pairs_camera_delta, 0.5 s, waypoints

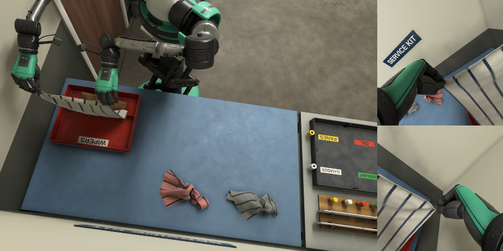R -571 -135 963, -11 64 76, -9 76 -65, 0, tips 14 47 124, 23 51 126, 4 47 125, -13 47 122, -28 49 109. L -319 -92 976, -10 65 75, 9 -75 66, 0, tips 13 -44 124, 20 -51 126, 3 -47 125, -13 -47 122, -27 -49 109. Base. Camera 2083, 7 -36 -93

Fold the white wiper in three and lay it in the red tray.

R: position x=-2 y=+18 z=+1 rotation rx=-0.8 ry=+0.0 rz=-0.1 thumb thumb_x=+3 thumb_y=+19 thumb_z=-8 index index_x=-3 index_y=-14 index_z=-6 middle middle_x=+1 middle_y=-6 middle_z=-3 ring ring_x=+0 ring_y=+1 ring_z=+0 little little_x=+0 little_y=+0 little_z=+0 | L: position x=-2 y=+15 z=+1 rotation rx=-0.7 ry=-0.2 rz=+0.0 thumb thumb_x=+4 thumb_y=-19 thumb_z=-8 index index_x=-1 index_y=+14 index_z=-6 middle middle_x=+2 middle_y=+5 middle_z=-3 ring ring_x=+0 ring_y=+0 ring_z=+0 little little_x=+0 little_y=+0 little_z=+0 | base forward=+0 left=+0 turn_left=+0.0
